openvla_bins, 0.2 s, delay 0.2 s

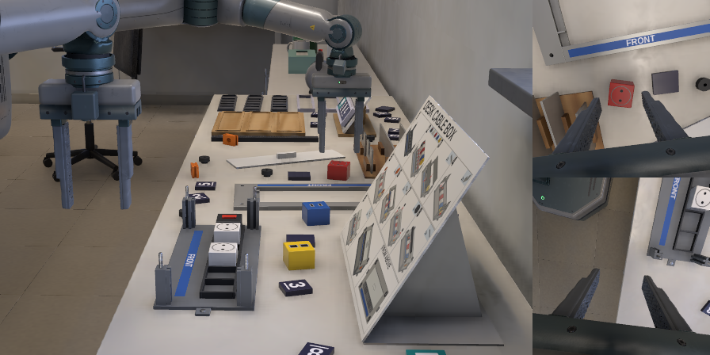R -238 30 1161, 0 96 28, 100 1 -2, 70. L 166 -70 1879, -1 96 28, -100 -1 0, 67. Base. Camera 533, 0 -96 -28

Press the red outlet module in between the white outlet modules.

128 128 128 128 128 128 139 128 142 133 129 131 127 133 128 128 128
